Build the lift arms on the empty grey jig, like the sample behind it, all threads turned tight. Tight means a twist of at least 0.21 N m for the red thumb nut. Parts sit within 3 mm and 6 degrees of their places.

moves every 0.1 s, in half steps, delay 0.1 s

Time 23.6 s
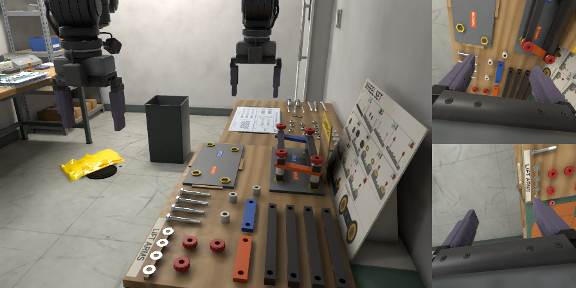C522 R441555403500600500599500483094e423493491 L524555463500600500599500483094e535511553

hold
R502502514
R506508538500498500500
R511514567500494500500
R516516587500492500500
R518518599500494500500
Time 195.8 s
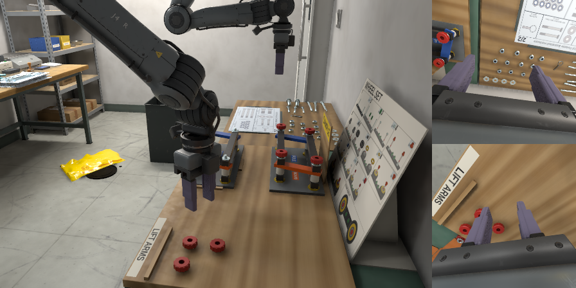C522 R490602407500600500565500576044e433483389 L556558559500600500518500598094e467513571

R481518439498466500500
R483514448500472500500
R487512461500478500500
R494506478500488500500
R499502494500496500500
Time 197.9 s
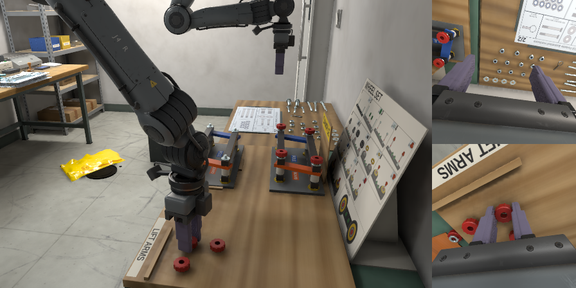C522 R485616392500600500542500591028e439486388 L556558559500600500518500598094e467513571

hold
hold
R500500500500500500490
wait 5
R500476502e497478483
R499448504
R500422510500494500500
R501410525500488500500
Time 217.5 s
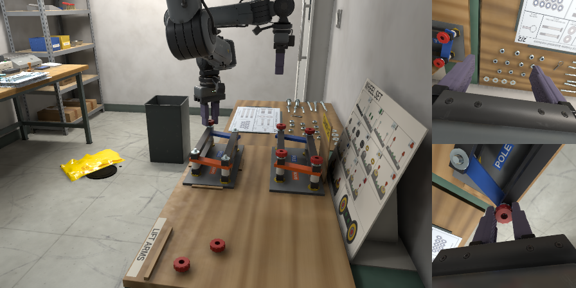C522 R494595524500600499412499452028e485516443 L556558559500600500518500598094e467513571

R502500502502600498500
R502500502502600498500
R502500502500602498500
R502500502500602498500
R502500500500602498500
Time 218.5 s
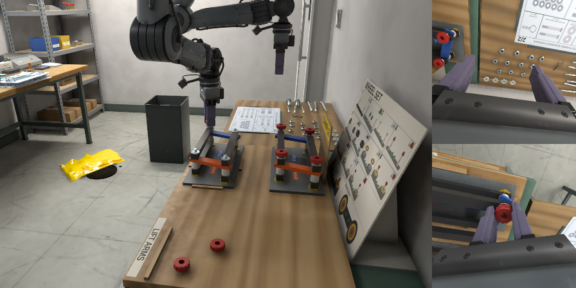C522 R493596524499600500487500599028e467517441 L556558559500600500518500598094e467513571

R502500500500602500500
R502500500500602500500
R502500500498602500500
R500500500498600500500e478496528
R500500500500600498500
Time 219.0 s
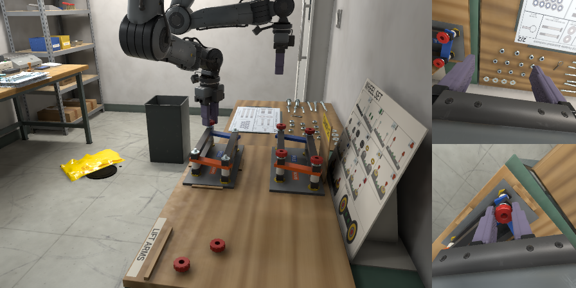C522 R494596524500600500575500566028e460517448 L556558559500600500518500598094e467513571

R500500498500602498500
R500500500500602500500
R500500500500596500511e463486546
R500500500500572500500
R500500500500536500500
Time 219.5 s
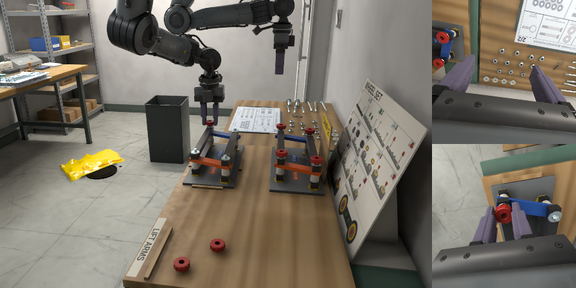C522 R494596524500600500597500477028e451514458 L556558559500600500518500598094e467513571

R500500500500486500500
R500500500500440500500
R502500498500410500500e540516453
R500500500500396502500
R500500500500392502500
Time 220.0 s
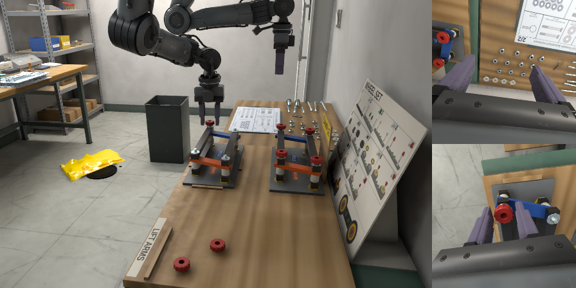C522 R494596524500600499600500500039e454515455 L556558559500600500518500598094e467513571

R500500502502390500500
R500500500502390500500
R500498498500392502500
R500498500500392502500
R500500500502392502500
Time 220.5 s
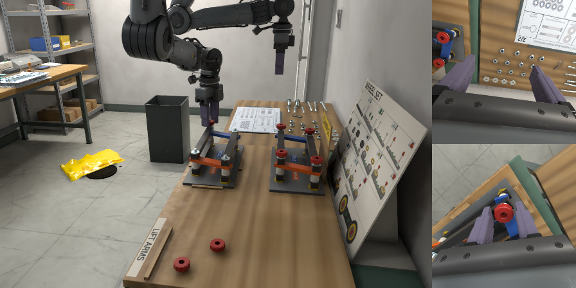C522 R494596524500600499550500586039e463517445 L556558559500600500518500598094e467513571

R498500500502392500500
R500500500500392500500
R500500502500392500500
R502500502500392502500
R500500500500392502500e531498498
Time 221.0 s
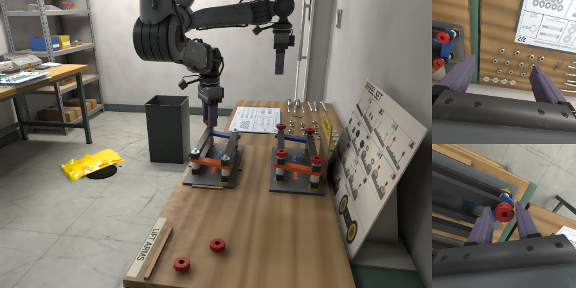C522 R494596524501600500451501587039e470517440 L556558559500600500518500598094e467513571

R500500500500394502500
R500500500500392500500
R498500502500392502500
R500500500500392502500
R502500500500392502500
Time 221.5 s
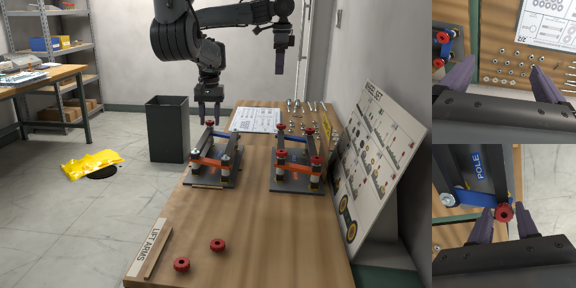C522 R494596524500600499400500502039e479517440 L556558559500600500518500598094e467513571

R500500500500392500500
R498500500500392500500
R500500500500392502500
R500500502500392502500
R500500502500392502500
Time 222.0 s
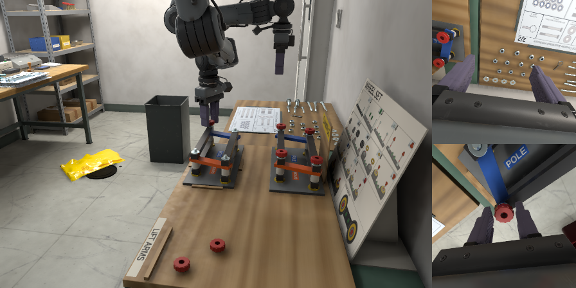C522 R494596524500600500447500415039e493514444 L556558559500600500518500598094e467513571

R500500500500392502500
R500500498500392500500
R500500500500398500481
R500500500500426502500
R500500500500456502500
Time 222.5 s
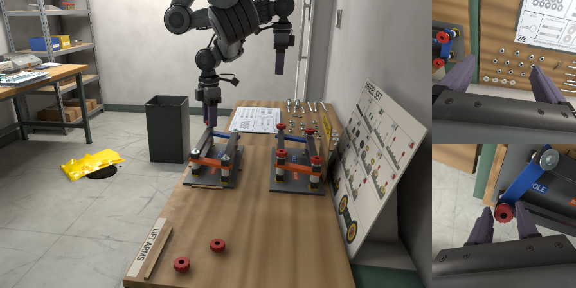C522 R494596524500600500545500411039e511507452 L556558559500600500518500598094e467513571

R500500500500480500500
hold
hold
R500500500
R500500500500500500490
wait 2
R500500500500534500500
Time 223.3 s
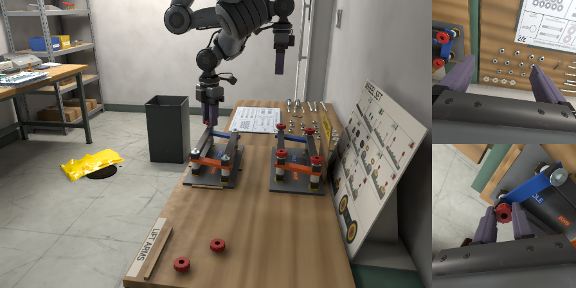C522 R494596524500600499562500422028e514505454 L556558559500600500518500598094e467513571

R500500500500570500500
R500500500502592500500
R500500502502602500500
R500500502500608500500
R500500502500608500500
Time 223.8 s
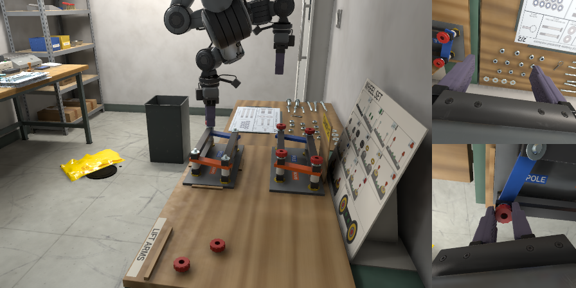C522 R494596524500600500503500400028e504511449 L556558558500600500518500598094e467513571

R500500502500608498500
R500500502500610498500
R500500502502608500500
R502500502502608500500
R502500502502608498500
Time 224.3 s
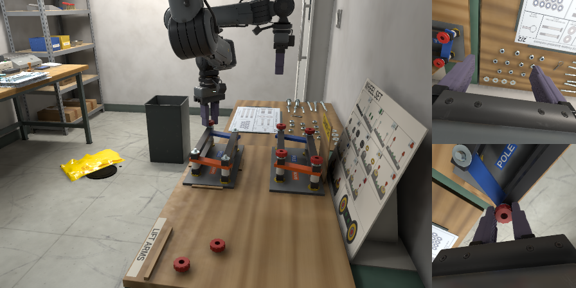C522 R494596524500600499415499447028e486516443 L556558558500600500518500598094e467513571

R502500502500608498500
R502500502500608498500
R502500502500608498500
R502500500502608498500
R502500500502610498500
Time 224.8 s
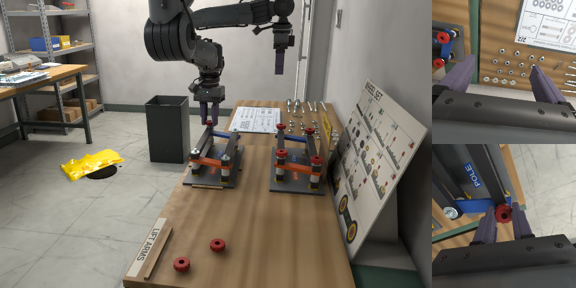C522 R493596524500600499411500546028e474517440 L556558559500600500518500598094e467513571

R502500500500608498500
R502500500500608500500
R504500501500608500500
R502500500498608500500
R502500500498608500500
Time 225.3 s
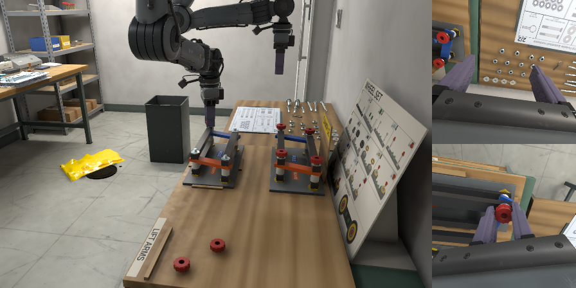C522 R494596524500600500494500600028e466517442 L556558559500600500518500598094e467513571

R502500500500608498500e481500517
R502500500500610498500
R502500500500608500500
R500500500500608500500
R500500500500608500500
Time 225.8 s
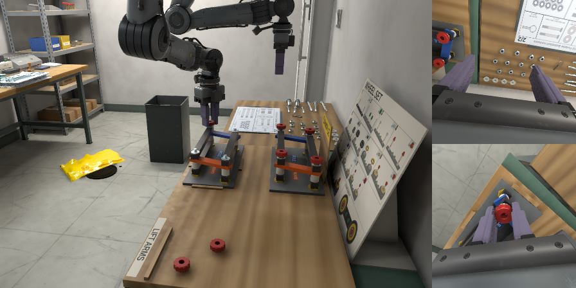C522 R494596524500600500583500555028e459516448 L556558559500600500518500598094e467513571

R500500500500608500500e463488546
R500500500500602500511
R500500500500576500500
R500500500500540500500
R500500500500486500500
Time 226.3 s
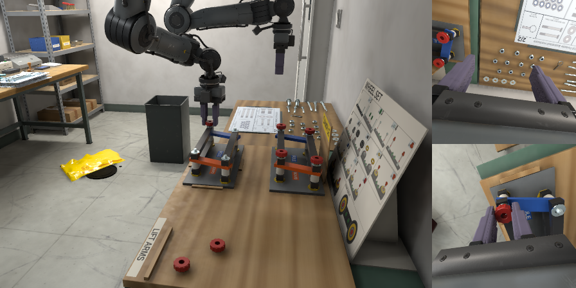C522 R494596524500600500594500466028e449513460 L556558559500600500518500598094e467513571

R500500500500440500500e529512465
R502500500500412500500
R500500500500398500500
R500500502502394500500
R500500500502394502500
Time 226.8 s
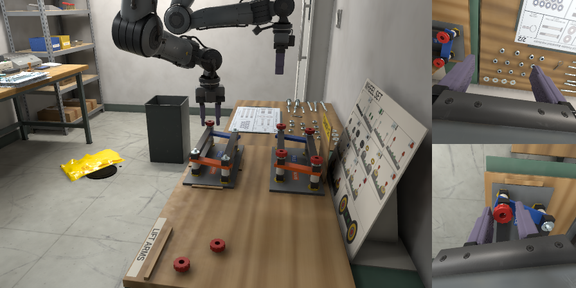C522 R494596524500600499598500519039e456515453 L556558559500600500518500598094e467513571

R500500498500396502500
R500498500500396500500
R498500500502396500500
R500500500502396502500
R500500500500396502500
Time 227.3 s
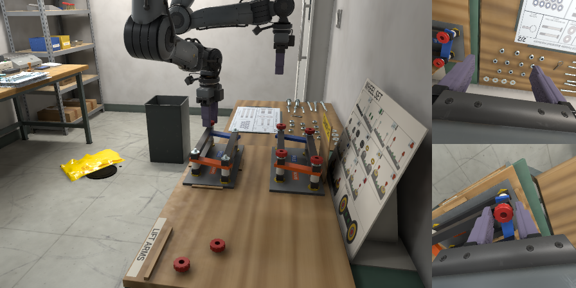C522 R494596524500600500536500593039e464517444 L556558559500600500518500598094e467513571

R502500502500396500500
R500500500500396500500
R500500500500396500500
R500500500500396502500
R500500500500396502500e531500500
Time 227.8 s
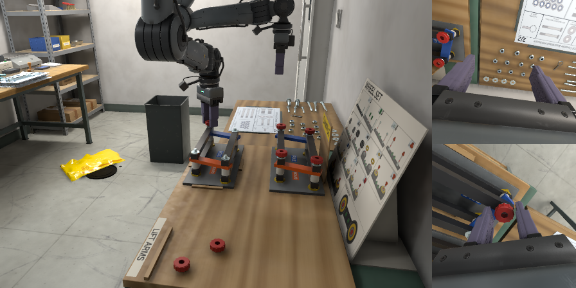C522 R494596524501600499441501581039e471517440 L556558559500600500518500598094e467513571

R500500502502396502500
R500500500500396502500
R498500500500396500500
R500500500500396500500
R502500500500396502500
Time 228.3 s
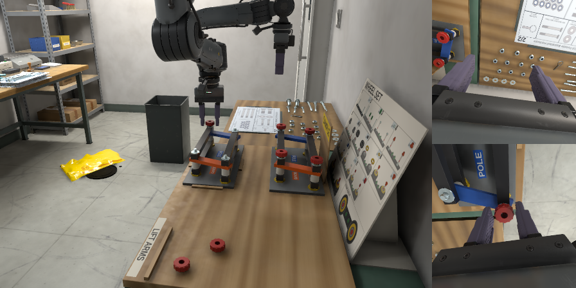C522 R494596524501600500401501484039e483516441 L556558559500600500518500598094e467513571

R500500502500396502500
R498500500500396500500
R500500500500396500500
R500500500500396502500e568480527
R500498502500396502500
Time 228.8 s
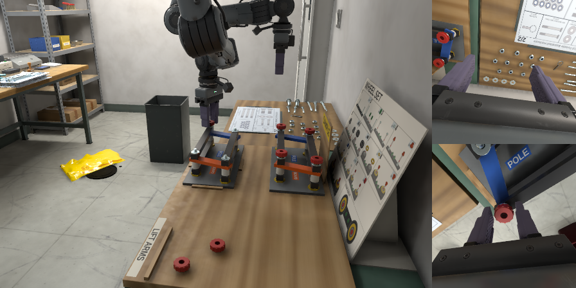C522 R494596524501600500451500413039e494514445 L556558559500600500518500598094e467513571

R502500500500398500500
R500500500500398500500
R500500500498396502500
R500500500498400502481
R500500500500426500500
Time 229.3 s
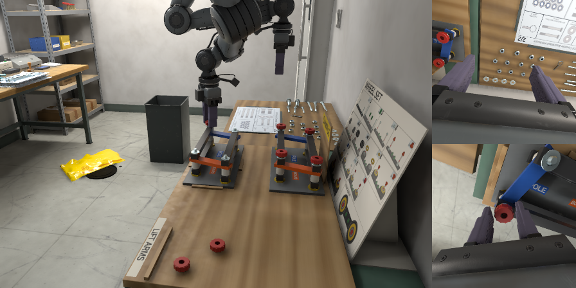C522 R494596524500600500547500412039e513506453 L556558559500600500518500598094e467513571

R498500498500458500500
R498500500500482502500
hold
hold
hold
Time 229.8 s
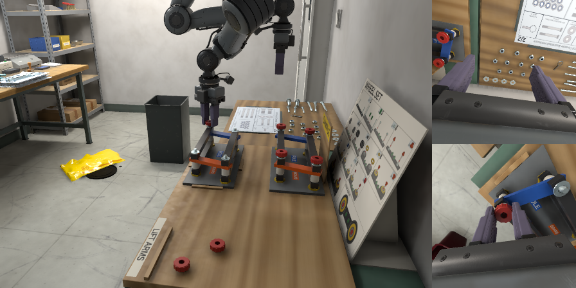C522 R494596524500600499577500436029e518502457 L556558559500600500518500598094e467513571

hold
hold
R500500502502532498500
R500500502502568498500
R500500502502590500500
R502500502500600500500
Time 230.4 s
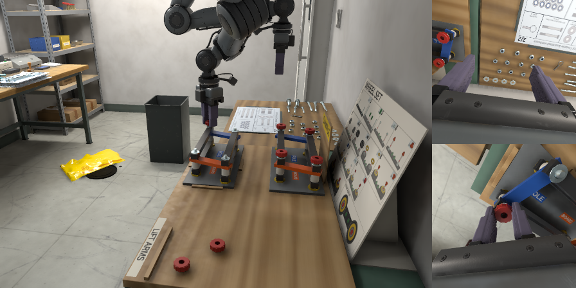C522 R494596524500600500551499414029e514505454 L556558558500600500518500598094e467513571

R502500502500604500500
R500500502502606500500
R500500500502606498500
R500500502500606498500
R502500502500606500500
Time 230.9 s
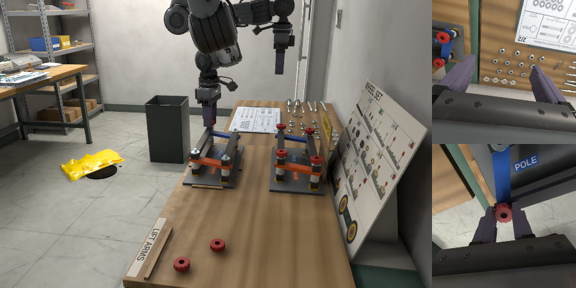C522 R494596524500600500455500411029e498513447 L556558558500600500518500598094e467513571

R502500500502604500500
R502500500502604498500
R502500500500606498500
R502500502500606500500
R502500500500604498500
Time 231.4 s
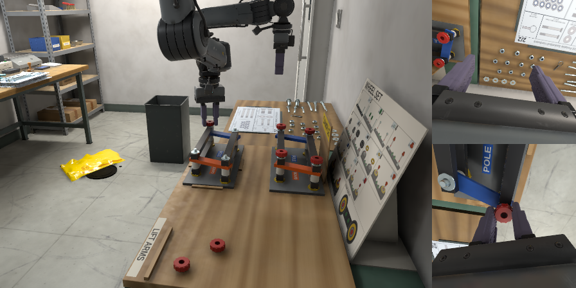C522 R494596524500600499400500491029e482516441 L556558559500600500518500598094e467513571

R502500500500604498500
R502500500500604498500
R502500500500604498500
R502500500500606498500
R502500500500606498500
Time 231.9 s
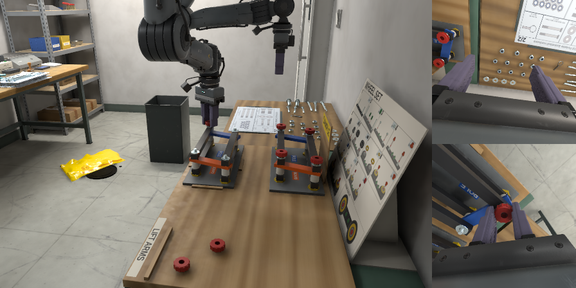C522 R494596524500600500447500585029e471517440 L556558559500600500518500598094e467513571

R500500500500606500500
R500500500500606500500
R500500500500604500500
R500500500500604500500
R500500500498604500500
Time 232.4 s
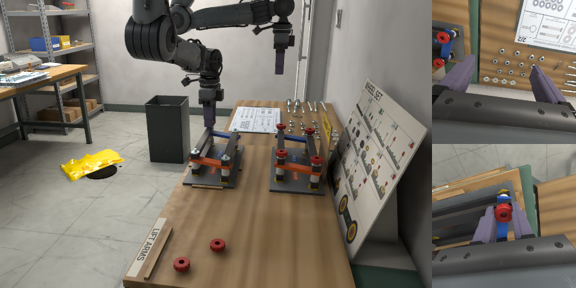C522 R494596524500600500534500594029e464517443 L556558559500600500518500598094e467513571

R500500500500596500500
R500500500500584500500e479496525
R500500500500576500500
R502500500500570500500
R502500502500564500500
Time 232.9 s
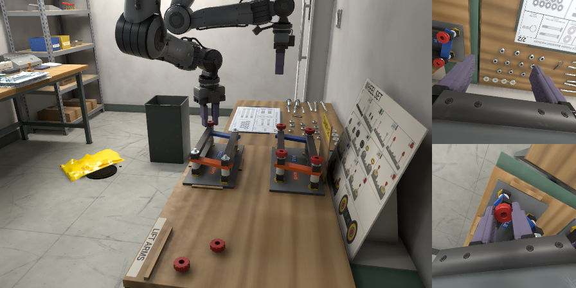C522 R494596524500600500594500535029e457516451 L556558559500600500518500598094e467513571

R500500502500558500500
R502500502500546500500e489496516
R502500500500536500500
R502500498500522500500
hold
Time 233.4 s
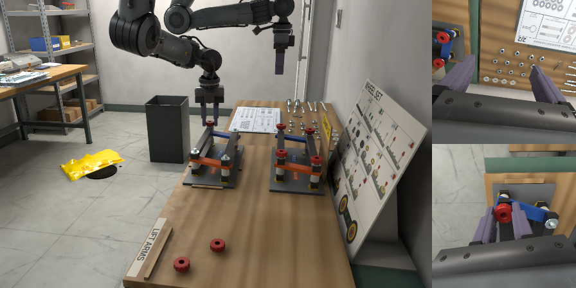C522 R494596524500600500600500498029e453515455 L556558559500600500518500598094e467513571

hold
hold
R502500500500500500514
hold
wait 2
R498496498
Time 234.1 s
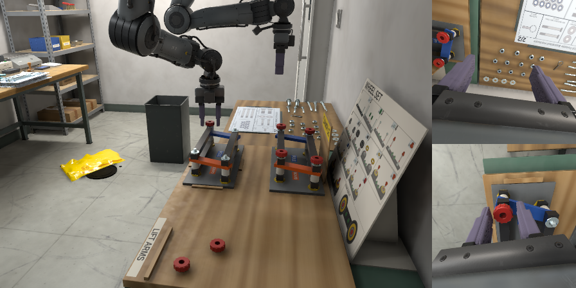C522 R494596524500600500600500497042e453515455 L556558559500600500518500598094e467513571

R500478490500496500500
R500460478500490500500
R501460449500478500500
R502468425498468500500
R503480411498464500500
